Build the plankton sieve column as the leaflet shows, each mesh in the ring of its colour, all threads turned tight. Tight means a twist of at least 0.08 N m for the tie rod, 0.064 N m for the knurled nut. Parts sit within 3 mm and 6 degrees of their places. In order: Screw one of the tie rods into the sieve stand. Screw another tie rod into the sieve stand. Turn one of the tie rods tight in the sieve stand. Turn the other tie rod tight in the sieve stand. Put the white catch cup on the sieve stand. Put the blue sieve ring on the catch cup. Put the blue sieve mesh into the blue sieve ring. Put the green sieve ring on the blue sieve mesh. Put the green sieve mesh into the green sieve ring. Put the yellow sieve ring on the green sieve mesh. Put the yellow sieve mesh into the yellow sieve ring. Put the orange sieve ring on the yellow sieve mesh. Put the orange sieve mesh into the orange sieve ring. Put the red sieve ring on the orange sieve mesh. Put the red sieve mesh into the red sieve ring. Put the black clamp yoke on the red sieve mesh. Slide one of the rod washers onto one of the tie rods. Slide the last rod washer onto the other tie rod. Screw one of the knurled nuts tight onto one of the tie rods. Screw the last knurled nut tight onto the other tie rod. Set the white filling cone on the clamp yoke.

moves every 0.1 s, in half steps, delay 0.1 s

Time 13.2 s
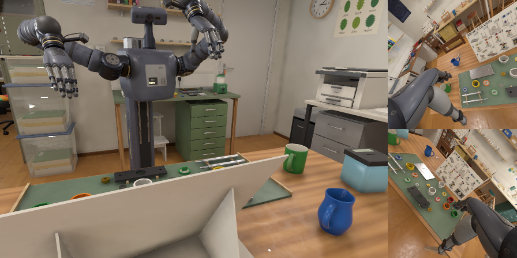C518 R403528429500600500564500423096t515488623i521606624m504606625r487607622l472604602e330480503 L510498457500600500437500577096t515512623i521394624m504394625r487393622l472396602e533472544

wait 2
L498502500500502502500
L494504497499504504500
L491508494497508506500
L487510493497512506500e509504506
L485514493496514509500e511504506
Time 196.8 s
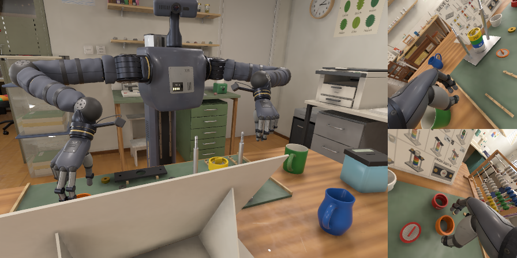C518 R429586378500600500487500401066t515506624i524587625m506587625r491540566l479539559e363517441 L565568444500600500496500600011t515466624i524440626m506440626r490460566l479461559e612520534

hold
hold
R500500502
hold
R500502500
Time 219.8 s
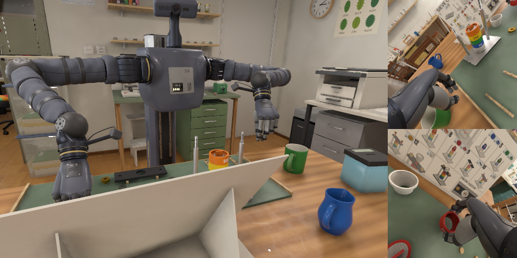C518 R444590361501600501538500407049t515515624i524578626m506578625r490540561l479540555e372514427 L565568444500600500496500600011t515466624i524440626m506440626r490460566l479461559e612520534

R584456510t500511499i499495499m500494499r500501497l500500498e537486454
R592454511t500508499i499496499m500495499l500500498e548484452
R595456512500502500500t500507499i499498499m500496499r500501498l500501498e554484449
R595456512t500505500i499498500m500497500r500501499l500501499e563478447
R595456512r500501500l500501500e569478448
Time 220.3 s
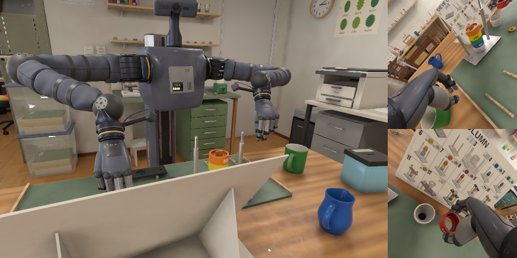C518 R469577365501600500536500407051t515513624i524579625m506579625r490541558l478540552e386509414 L565568444500600500496500600011t515466624i524440626m506440626r490460566l479461559e612520534

R595456512500502500500t500509499i500496500m501495499
R593458514t501511499i500495500m501494499r500501499l500501500
R593458514l500501499
R595456512500502500500t500509499
R595456512t500508499i499497499m500496498e587470470
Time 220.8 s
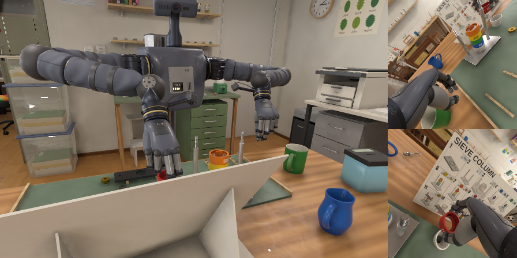C518 R496565368500600501534500406050t515514625i524578626m507578626r490542557l478542552e407504402 L565568444500600500496500600011t515466624i524440626m506440626r490460566l479461559e612520534

R595456512t500507500m500496499e590468476
R593456514500502500500t500506499m500497499r500500501l501499501e589474482
R592458519t500509499i499496500m500495499e588476488
R586460529t501511499m500494499r499500500e582474495
R563468553500502498500t501512499i499495500r499501499l500501499e561480499
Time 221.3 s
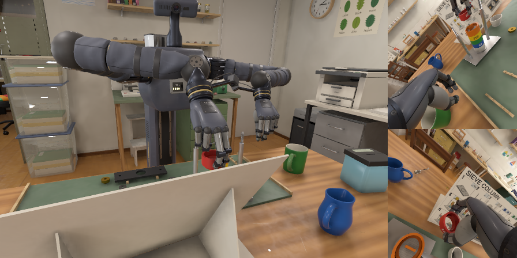C518 R521554374500600501533501406050t515514624i524579625m506578625r490542558l479541553e432496398 L565568444500600500496500600011t515466624i524440626m506440626r490460566l479461559e612520534

R535480576r500501498e536482503
R505492580t500510499
R485504570l500500499
R482510550t500509499i499496499
R489512528m500495499
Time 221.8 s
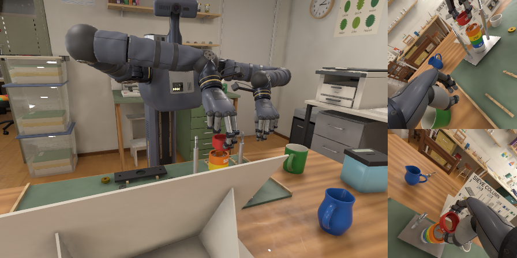C518 R523552392501600501532500405050t515514624i524579625m506578625r490543556l478542551e436494398 L565568444500600500496500600011t515466624i524440626m506440626r490460566l479461559e612520534

R495510513t500508499
R499510506t500509499
R500506502t500510499
Rm500494499
R500500500500502500500
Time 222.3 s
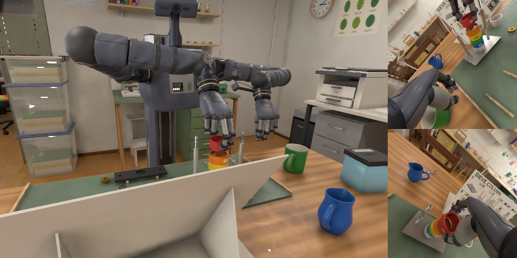C518 R523554394501600501532501405050t515513624i524579625m506578625r490543556l478542551e436495398 L565568444500600500496500600011t515466624i524440626m506440626r490460566l479461559e612520534

hold
hold
hold
hold
R502502502499500506500
R503506505498500510500
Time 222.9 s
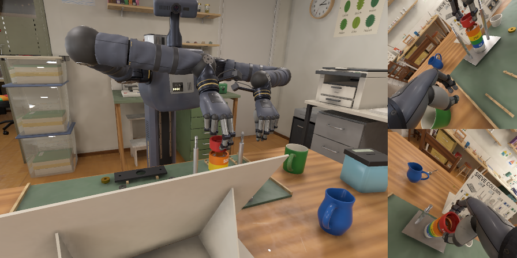C518 R523555394499600501531501405050t515513624i524578625m506578625r490543556l478542551e437494398 L565568444500600500496500600011t515466624i524440626m506440626r490460566l479461559e612520534

R504512503
R500518500
R498516500
R498512502
R500512502e502498500
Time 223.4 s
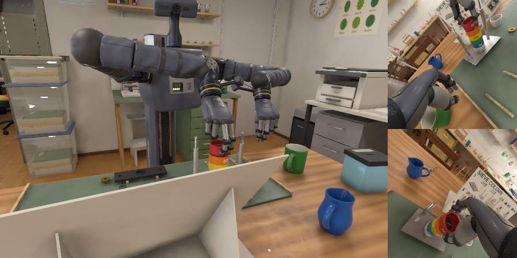C518 R523558395497600500531501405050t515513624i524578625m506578625r490543556l478542551e439496398 L565568444500600500496500600011t515466624i524440626m506440626r490460566l479461559e612520534

R500510500
R502504500
R500502500
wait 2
Rt500505500i500498500m500497500
R500500500t500501500i500500501m500499500
Rt500499500i500502500m500502500
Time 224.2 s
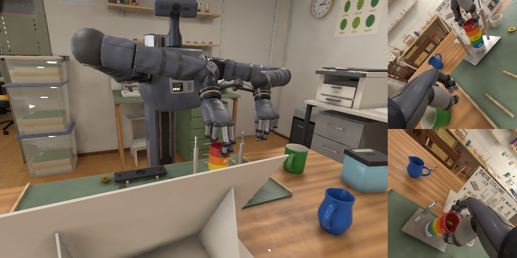C518 R523560395497600500531501405051t515513624i524579625m506579625r490543556l478542551e439496398 L565568444500600500496500600011t515466624i524440626m506440626r490460566l479461559e612520534

R500496500t500497500i500503500m500503500
R500478500t500496500i500504500m500504500
R500462500t500495500i500505500m500506500r500499502l500499501
R500470500t500497500i500504500r500500504l501497503
Rr500499504l500499504
Rr500497504l501499503
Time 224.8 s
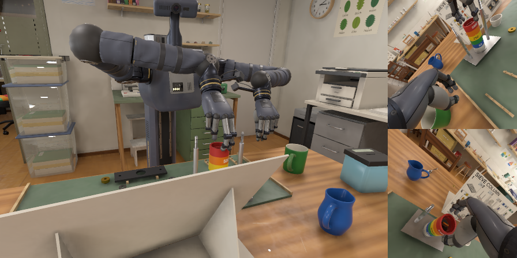C518 R523554395497600500531501405063t515507624i524585625m506586625r490543559l478540553e439493399 L565568444500600500496500600011t515466624i524440626m506440626r490460566l479461559e612520534

Rr500498504l500501504
R498498502500498500500t500505500i500496500m500496500r500499505l501499505
R496484501500494500500t500512500i500488500m500488500
R490468500500490500500t500512500i500488500m500488500
R464454497500480500500t500511500i500488500m500488500
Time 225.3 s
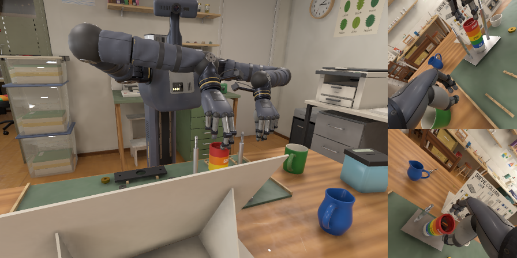C518 R522552395497600500534501406048t515515625i524578625m506578626r490540566l479539559e436492399 L565568444500600500496500600011t515466624i524440626m506440626r490460566l479461559e612520534

R436448494500472500500t500510500i500488500m500488500
R412456493500468498500t500510500i500492500m500489500e376498521
R398470493500464498500t500508500i500494500m500494500e361514533
R391492494500464498500t500504500e362538543
R394514492502464500500t501502499i500498499m500498499e364548554
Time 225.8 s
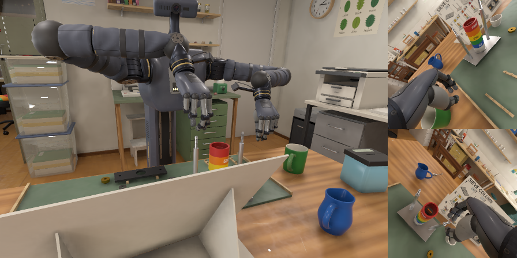C518 R501541393498600499560500420019t515529625i524564626m506563626r490540566l479539560e402495406 L565568444500600500496500600011t515466624i524440626m506440626r490460566l479461559e612520534

R400536493502464500500t501508498i499495499m500495498r500500498l500501498
R405552494500464500500t500501500i499500500m501500500r500500501l500501500
R412566493500464500500i500501501m500502501r500500501l500500501
R420576493502464500500
R426582494502464500500
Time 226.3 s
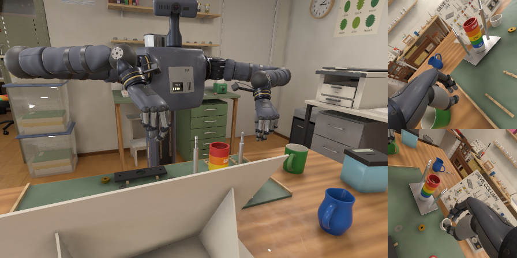C518 R474554391499600499584500445015t515532624i523562626m506562625r490540566l479539560e375510424 L565568444500600500496500600011t515466624i524440626m506440626r490460566l479461559e612520534

R430584495500464500500
R432586495500464500500
R436586496500464500500
R442580495500468500500
R450570495500472500500
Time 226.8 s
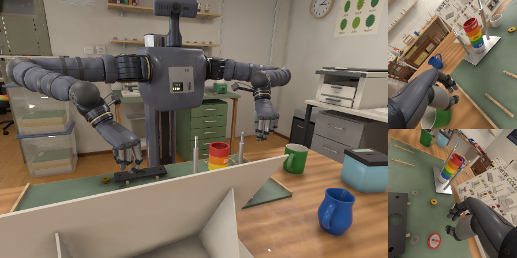C518 R456578389499600500597500476016t515531624i524562626m506563626r490540566l479539560e366514435 L565568444500600500496500600011t515466624i524440626m506440626r490460566l479461559e612520534

R464552497500478500500
R480534498500486500500
R492520499500492500500
R498514502
hold
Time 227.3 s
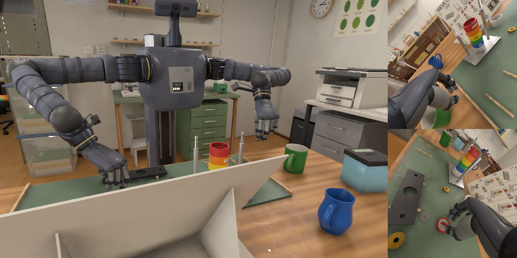C518 R449589389500600500600500490016t515531624i524562626m506563626r490540566l479539560e367514435 L565568444500600500496500600011t515466624i524440626m506440626r490460566l479461559e612520534

hold
hold
R500512500500502500500
R500524500500506500500
R500524500500506500500
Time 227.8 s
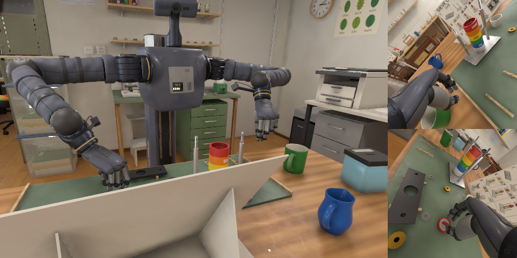C518 R449592389500600500599500489016t515531624i524562626m506563626r490540566l479539560e367514434 L565568444500600500496500600011t515466624i524440626m506440626r490460566l479461559e612520534

R500518502500504500500
R500510502
hold
hold
R500500500t500504500i500495500m500495500
R500502500t500505500i500494500
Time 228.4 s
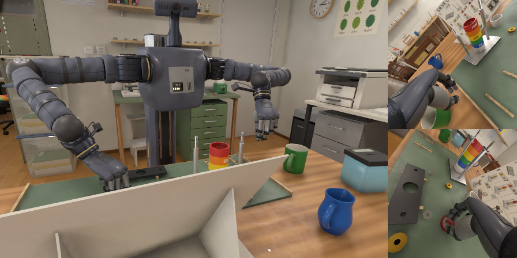C518 R448595389500600500599500486016t515532624i524562626m506562626r490540566l479539560e367514433 L565568444500600500496500600011t515466624i524440626m506440626r490460566l479461559e612520534

Rt500505500i500493500m500494500
Rt500505500i500493500m500494500
Rt500504500i500494499m500494499
Rt500505500m500495499
Rt500504499i499497499m500498499r500500499l500500499
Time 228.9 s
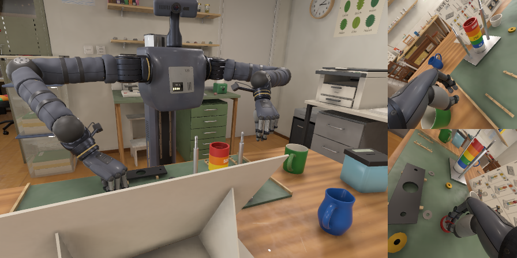C518 R448595389500600500599500486002t515537625i524553626m506554626r490540566l479539560e367514433 L565568444500600500496500600011t515466624i524440626m506440626r490460566l479461559e612520534

R502498500t501508496i499496498m500498498r500500497l500500497
R504486501500502500500l501500497
R511472506500506500500t501509497i499494498m500495498r500500497
R531456520498516500500r500500497l501501497
R553444534500526500500
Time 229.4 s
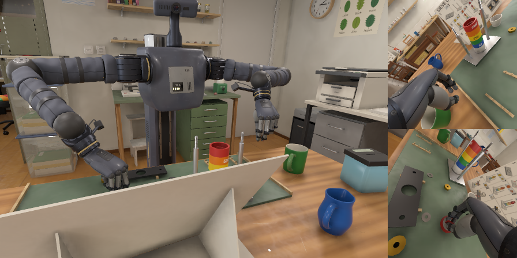C518 R450592390500600500599500484000t515538624i524552625m507554625r490540563l479539557e367514434 L565568444500600500496500600011t515466624i524440626m506440626r490460566l479461559e612520534

R565438543500532500500r500500497l500500498
R573436544500536500500l500500498
R577436543502536500500
R578436541502536500500i498495499r500501498l500501499
R581436534500536498500e561476424 Le502500500
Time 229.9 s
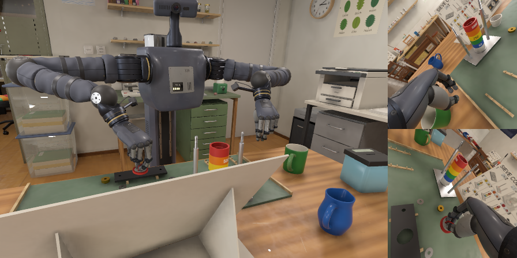C518 R470573402499600500588501453000t515538624i525552626m507553626r491540559l479540553e372513427 L565568444500600500496500600011t515466624i524440626m506440626r490460566l479461559e612520534

R585436524500536498500
R588438510500538500500r499501499l500501499
R591442501502538500500
R594444487502536500500e625442432
R592446477500534500500
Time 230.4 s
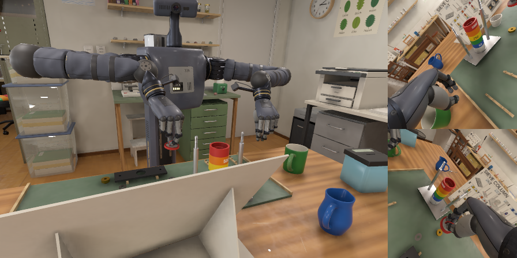C518 R494556406500600500567500426000t515537624i524551626m507553626r490542557l478541552e401500405 L565568444500600500496500600011t515466624i524440626m506440626r490460566l479461559e612520534

R591452468500536500500
R590460464500536498500
R582478463500532500500
R569498468500526500500
R545514480498518500500t502510497r500501500e560494497
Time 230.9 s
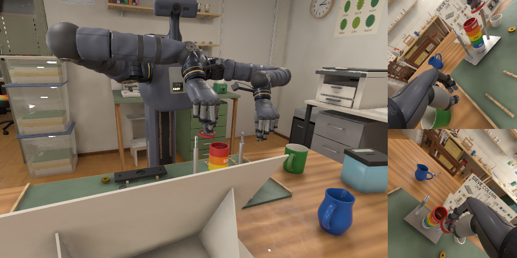C518 R518546397500600501540501408000t515537624i524551626m507553626r490542557l478541552e432492399 L565568444500600500496500600011t515466624i524440626m506440626r490460566l479461559e612520534

R520524490498512500500
R505520497
R500514500500502498500
hold
R500502500
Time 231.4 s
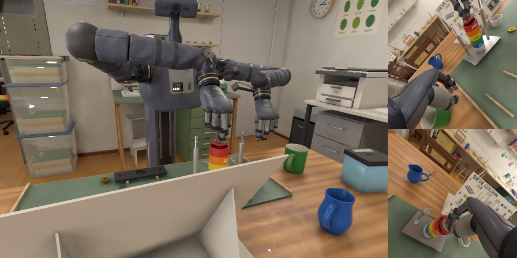C518 R523551395500600501532501405000t515537624i524551626m507553626r490542557l478541552e436493399 L565568444500600500496500600011t515466624i524440626m506440626r490460566l479461559e612520534

hold
hold
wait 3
R498500502494508497500
R498502502491516492500
R500502502491514492500
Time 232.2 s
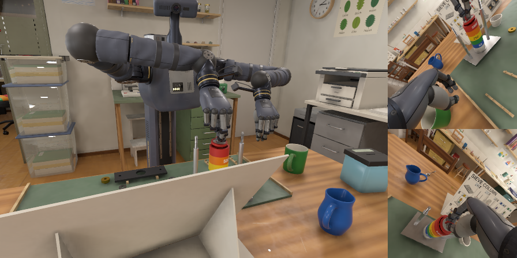C518 R523551395503600497526496404000t515537624i524551626m507553626r490542557l478541552e437493398 L565568444500600500496500600011t515466624i524440626m506440626r490460566l479461559e612520534

R500502500493510495500
R498504500494506497500
R500506500498502500500
R500508500t503510497i499496499m499495498
R500510500
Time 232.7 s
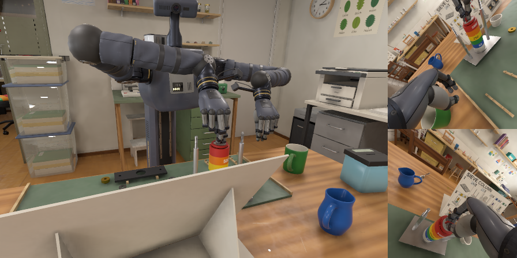C518 R523553394505600493521492403000t515537624i524551626m507553626r490542557l478541552e438494398 L565568444500600500496500600011t515466624i524440626m506440626r490460566l479461559e612520534

R500516500
R500520500
hold
R500504502
hold
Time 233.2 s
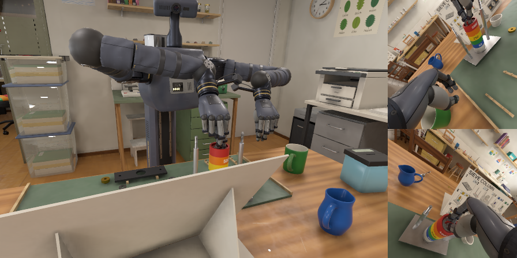C518 R523556394505600493521492403000t516537625i524551626m506553626r490542557l478541552e438496398 L565568444500600500496500600011t515466624i524440626m506440626r490460566l479461559e612520534

hold
Rt502508498i500497499m500497499
R498500498t501503500i500499500m500499500
Rt500499500i500501500m500501500
R500500500t500498500i500503501m500502500
Rt500497500i500505501m500503500
R500496500t500496500i499504500m500504500
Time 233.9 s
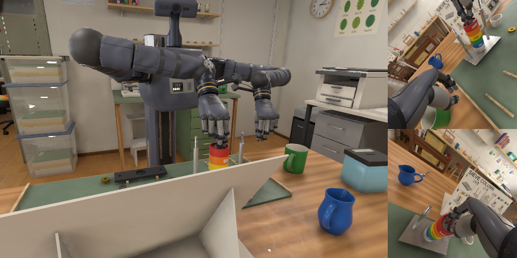C518 R523556394505600493522492403004t515535625i525554627m506555626r490542557l478541552e438496398 L565568444500600500496500600011t515466624i524440626m506440626r490460566l479461559e612520534

R500482500i499507500m500505500r500498503l500499502
R500470500t500500499i500507500m500504499r500497504l501497503
R500478500i501508500r500499506l501498504
Ri501503498l501498503
Rr500501503l500500502
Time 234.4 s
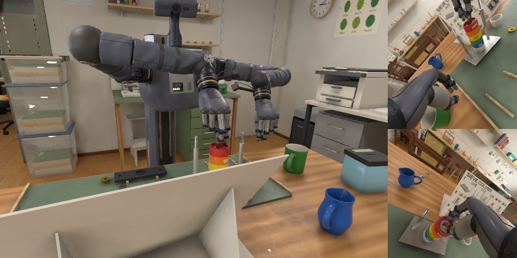C518 R523552394505600493522492403012t515533624i524560627m506560625r490540563l479539556e438494398 L565568444500600500496500600011t515466624i524440626m506440626r490460566l479461559e612520534

Ri500499499r500500502l500500502
Rt500495500i500504499m500504500r500500502
R498496502500496500500t500487500i500513500m500513500l500500502
R495492503500488500500t500480500i500521500m500519500e483488503
R487488506500478500500t500478500i500522500m500521500e467490504
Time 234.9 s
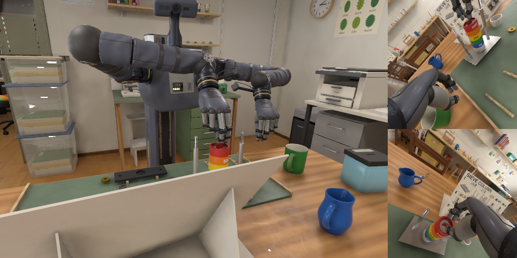C518 R522551394506600493524492403029t515525624i524569625m507569625r490540566l479539559e436493399 L565568444500600500496500600011t515466624i524440626m506440626r490460566l479461559e612520534

R478488510500470500500m500515500
R473492511502466500500
R471498513502464500500
R469502514500462500500
R469506514500462502500
